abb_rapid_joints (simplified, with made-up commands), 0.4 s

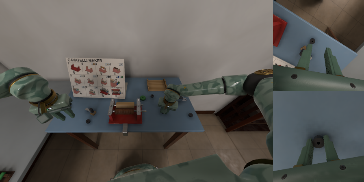R joints 87 50 -116 105 -127 69 -108, 421 -264 18, 1 1 -100, 50 87 1, 24. L joints 122 57 -125 124 -110 84 -133, 395 260 198, 0 -1 -100, -14 99 -1, 29. Torso joints 333. Base. Camera 145 -15 588, 66 -13 -74, -19 -98 0
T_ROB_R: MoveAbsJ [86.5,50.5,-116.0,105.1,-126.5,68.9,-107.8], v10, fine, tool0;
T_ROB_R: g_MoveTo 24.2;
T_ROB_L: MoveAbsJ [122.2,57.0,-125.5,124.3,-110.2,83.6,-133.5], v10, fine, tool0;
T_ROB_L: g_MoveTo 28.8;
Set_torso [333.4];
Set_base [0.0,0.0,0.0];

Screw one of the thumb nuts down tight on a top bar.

T_ROB_R: MoveAbsJ [90.9,51.2,-115.8,109.5,-125.8,73.1,-109.0], v100, fine, tool0;
T_ROB_R: g_MoveTo 0.0;
T_ROB_L: MoveAbsJ [122.2,57.1,-125.5,124.3,-110.2,83.5,-133.5], v10, fine, tool0;
Set_base [0.1,0.0,0.0];
